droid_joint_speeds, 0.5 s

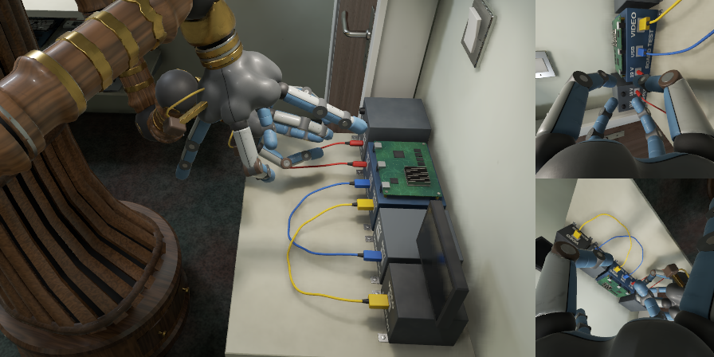R joints 47 95 -77 120 82 -91 -33, 665 -148 197, 35 4 -93, -26 96 -5, 60, tips 0 -40 171, 146 0 157, 0 40 171, -146 0 158. L joints -6 15 -33 125 -45 -84 82, 706 39 114, 93 22 -29, -4 -74 -68, 47, tips 0 33 179, 33 0 179, 0 -33 179, -33 0 179. Torso joints 213. Camera 832 -670 679, -22 69 -69, 95 31 0

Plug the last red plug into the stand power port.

[0.00, 0.00, 0.00, 0.00, 0.00, 0.00, 0.00, 0.69, 0.000, 0.000, 0.000, 0.000, 0.000, 0.000, 0.000, 0.000, 0.000, 0.000, 0.000, 0.000, -0.26, 0.15, -0.14, 0.29, -0.15, -0.71, -0.10, 0.76, 0.000, 0.000, 0.000, 0.000, 0.000, 0.000, 0.000, 0.000, 0.000, 0.000, 0.000, 0.000, -0.001]
